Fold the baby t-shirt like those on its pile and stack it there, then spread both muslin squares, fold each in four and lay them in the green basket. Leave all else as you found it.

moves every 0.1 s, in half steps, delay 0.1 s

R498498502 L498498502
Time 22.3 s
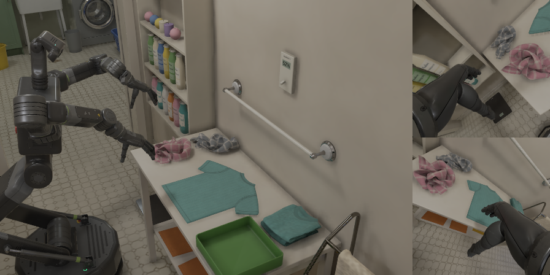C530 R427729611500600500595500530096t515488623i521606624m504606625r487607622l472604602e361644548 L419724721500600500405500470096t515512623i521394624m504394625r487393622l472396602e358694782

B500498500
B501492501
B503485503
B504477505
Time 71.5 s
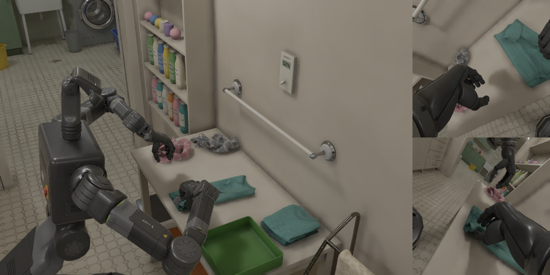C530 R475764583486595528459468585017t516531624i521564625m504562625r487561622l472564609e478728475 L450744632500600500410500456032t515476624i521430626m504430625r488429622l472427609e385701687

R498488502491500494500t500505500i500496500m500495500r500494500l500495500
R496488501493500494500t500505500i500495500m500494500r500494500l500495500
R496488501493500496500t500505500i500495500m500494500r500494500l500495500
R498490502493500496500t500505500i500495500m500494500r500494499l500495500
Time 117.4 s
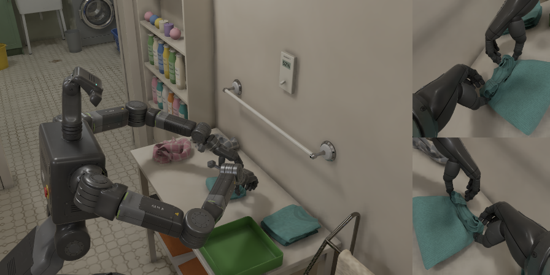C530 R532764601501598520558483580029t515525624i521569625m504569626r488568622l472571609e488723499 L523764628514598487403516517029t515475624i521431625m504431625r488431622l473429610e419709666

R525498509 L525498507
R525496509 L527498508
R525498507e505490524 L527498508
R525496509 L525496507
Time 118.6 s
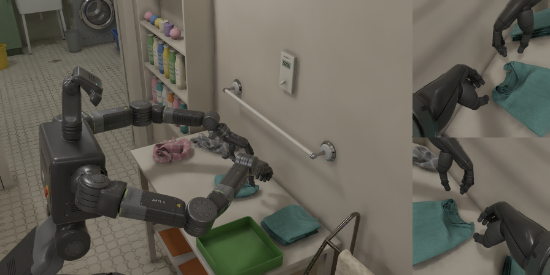C530 R545752601502598520558482580029t515525624i521569625m504569626r488568622l472571609e490716505 L533752636515598487403517517029t515475624i521431625m504431625r488431622l473429610e426705660

L498498500
hold
hold
hold
hold
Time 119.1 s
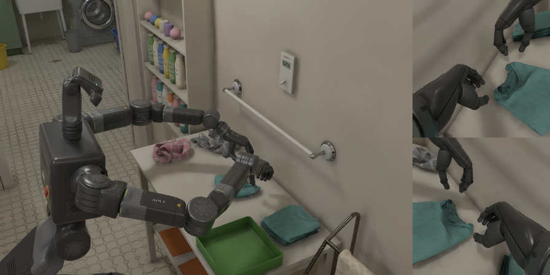C530 R545752600502598520558483580029t515525624i521569625m504569626r488568622l472571609e490715504 L533752636515598487403517517029t515475624i521431625m504431625r488431622l473429610e425704660

R496496501 L496498499
hold
hold
hold
R485478472496486499500t500498500i500502500m500502500r500503500l500502500 L472484508503492505500t500501500r500499500
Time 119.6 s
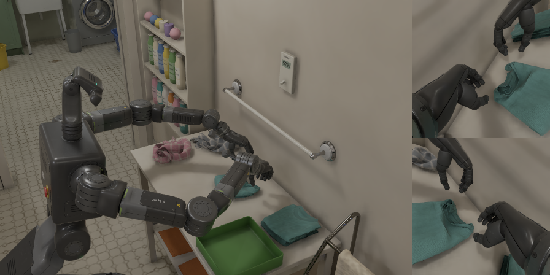C530 R545752600502598520558483580029t515525624i521569625m504569626r488568622l472571609e490715504 L533752636515598487403517517029t515475624i521431625m504431625r488431622l473429610e425704660

R470460447490472498500t500497500i500503500m500503500r500504500l500503500 L445470517504486509500t500502500i500499500m500498500r500498500l500498500
R465448433488466498500t500496500i500504500m500504500r500504500l500504500 L430460522506482509500
R462454439488466498500 L431466518506484509500t500502500i500498500m500498500r500498500l500498500
R463460441486466499500t500497500i500503500m500503500r500503500l500504500 L432470521506482511500
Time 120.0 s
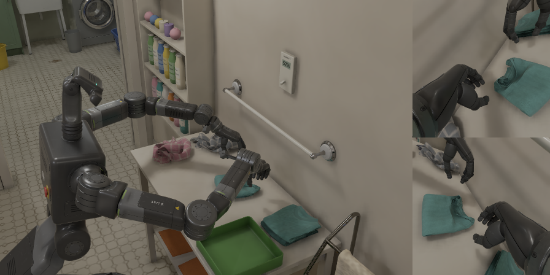C530 R540745590500599514542487590036t515522624i521572625m504572626r488572622l472574609e490712497 L522746640511599492401511508032t515477624i521430625m504430625r487429622l473427610e419698668

R464464448486466499500e500474471 L435472519506482511500t500502500i500498500m500498500r500498500l500498500
R462470455488466498500t500496500i500504500m500504500r500504500l500504500 L435474519508484512500
R460476459488466498500 L433476517508484512500e466466524
R456482466488466500500 L433478517506484509500e463468523
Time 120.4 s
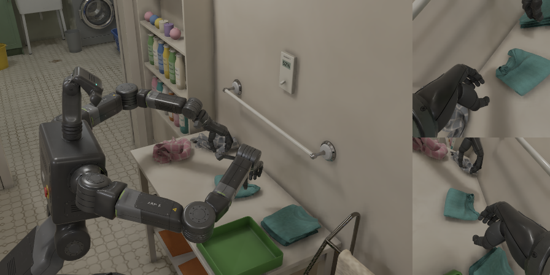C530 R533738579500600505519495598043t515518624i521576625m504576626r488576622l472579609e490708489 L509741644504600498400504496035t515478624i521428625m504428625r487427622l473425610e411692675

R457488473488466500500 L433478517503484507500
R457494479490468498500 L433480519501488504500
R455498480490468498500 L431484518502490502500
R455498480490468500500 L431484516500490500500
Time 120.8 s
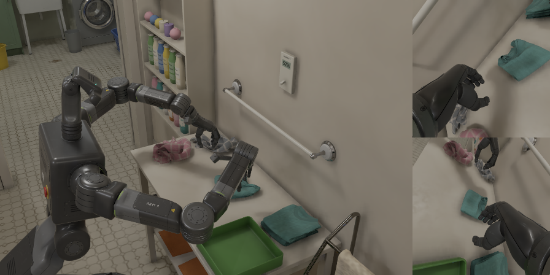C530 R524737573501600497496503600045t515517624i521577625m504577626r488577622l472579609e489706487 L495738648500600500401500486036t515479624i521428625m504427625r487427622l473425610e401686680

R457496483490468500500 L432486514500488500500
R461498484492468498500 L432488514500488502500
R461498484492466498500 L432488514500490502500
R461498482490466498500 L432490514500490502500e443490517
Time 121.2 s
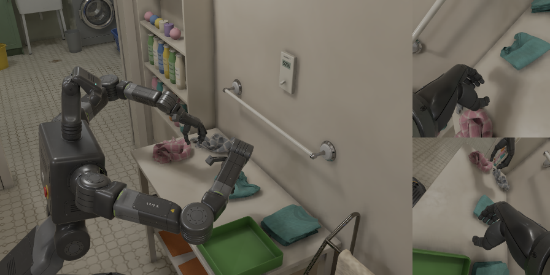C530 R515737569504600491470510595045t515517624i521577625m504577626r488577622l472579609e489706486 L479735651500600500403500477036t515479624i521428625m504427625r487427622l473425610e387686687

R464498484490470498500 L436492511500490500500e448494514
R477498491494482501500 L458494506
R491500496498492502500
L498498500
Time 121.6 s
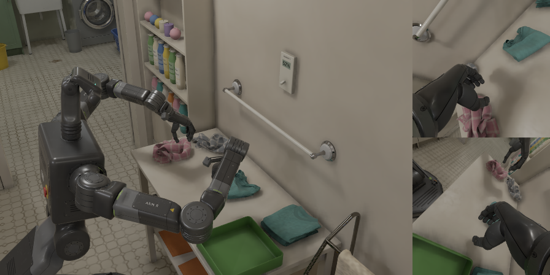C530 R510737567506599487457514589045t515517624i521577625m504577626r488577622l472579609e489705486 L470734653500600500404500473036t515479624i521428625m504427625r487427622l473425610e379685688

hold
hold
hold
R492500511498486498500
R487504522495472493500
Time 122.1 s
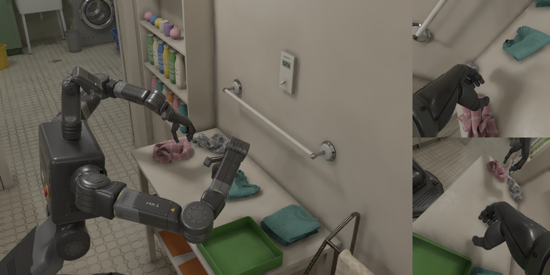C530 R510737567506599487456514589045t515517624i521577625m504577626r488577622l472579609e489705486 L470734653500600500404500473036t515479624i521428625m504427625r487427622l473425610e379685688

R486506530493466492500
R485508532493464492500
R483508531493464492500e511492547
R484510527493464492500e509490545
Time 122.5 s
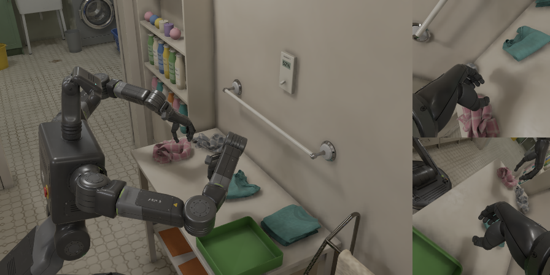C530 R508738572513598486438520576046t515517624i521577625m504577626r488577622l472579609e491705495 L470734653500600500404500473036t515479624i521428625m504427625r487427622l473425610e379685688

R486510528493464492500
R488510530493464492500
R488512530493464492500
R488512530493464492500
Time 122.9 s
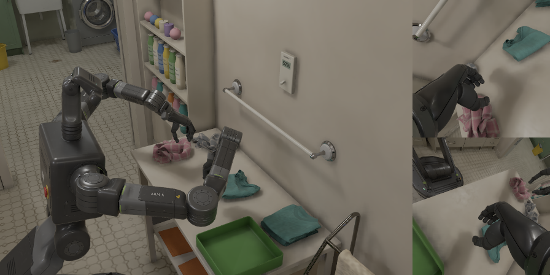C530 R506741579523596485422527557046t515517624i521577625m504577626r488577622l472579609e493704504 L470734653500600500404500473036t515479624i521428625m504427625r487427622l473425610e379685689

R488514530493464492500
R488514530495464493500i500499500
R490514531498466491500
R491514533500468492500t500501500m500499499r500499500l500499500
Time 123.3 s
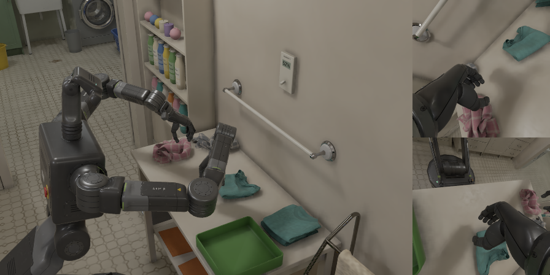C530 R504744586532594489411534530045t515517624i521577625m504577626r488577622l472579609e492704516 L470734653500600500404500473036t515479624i521428625m504427625r487427622l473425610e379685689

R492516537500468492500
R492518539500468492500
R494520540500468492500
R496520540500470492500
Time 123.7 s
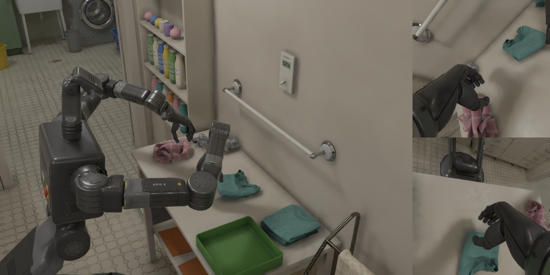C530 R502748595539592497409539509044t515518624i521576625m504576625r488576622l472579609e491705525 L470734653500600500404500473036t515479624i521428625m504427625r487427622l473425610e379685689

R501522537502468492500i500499500
R501522533502468492500m500501500l500499500
R505522526500468492500t500505500i500498500m500500501e492496531
R506522522500470492500t500501500i500499500m500499500
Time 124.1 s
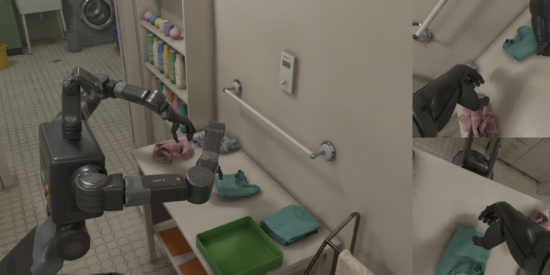C530 R503753602543590505411544491044t515518624i521576625m504576625r488576622l472578609e489705531 L470734653500600500404500473036t515479624i521428625m504427625r487427622l473425610e379685689

R509520516501480496500m500499500
R510522510500488498500i500501500
R511522508
R511520506500494500500
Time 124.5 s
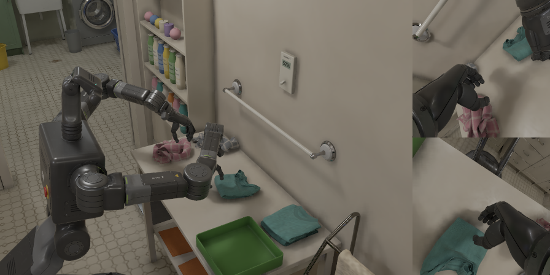C530 R505758607545588512415547477042t515519624i521575625m504576625r488576622l472578609e488706536 L470734653500600500404500473036t515479624i521428625m504427625r487427622l473425610e379685689

R505512503
hold
hold
hold
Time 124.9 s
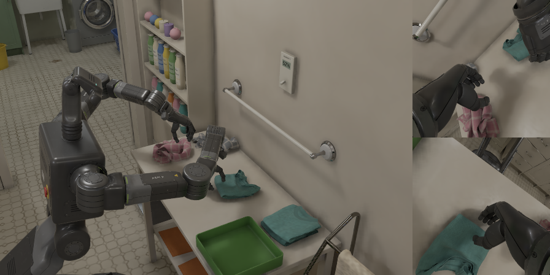C530 R506761608545588513415547474042t515519624i521575625m504576625r488576622l472578609e487707538 L470734653500600500404500473036t515479624i521428625m504427625r487427622l473425610e379685689

hold
R501498496
hold
R501498496
hold
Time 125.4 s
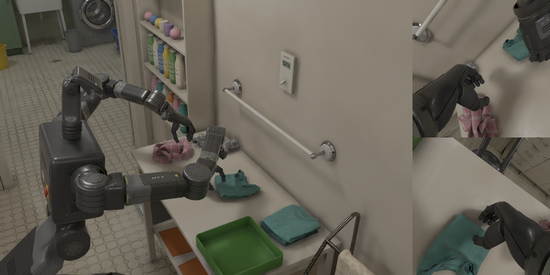C530 R506761608545588513415547474042t515519624i521575625m504576625r488576622l472578609e487707538 L470734653500600500404500473036t515479624i521428625m504427625r487427622l473425610e379685689

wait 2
R502504498
R504512501
R506516501
R506516501
